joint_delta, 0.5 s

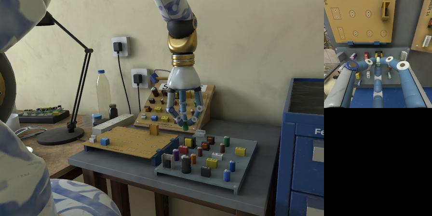R joints -5 37 -3 91 2 51 30, 571 22 77, 1 0 -100, 87 -49 1, 11, tips 0 -13 146, 12 7 146, -12 7 146. Torso joints 511. Base. Camera -13 -245 277, 84 49 -24, 49 -87 -5

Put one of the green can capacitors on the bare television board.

R440550507444502505562489t500507496i490495494m509495494 B500500500
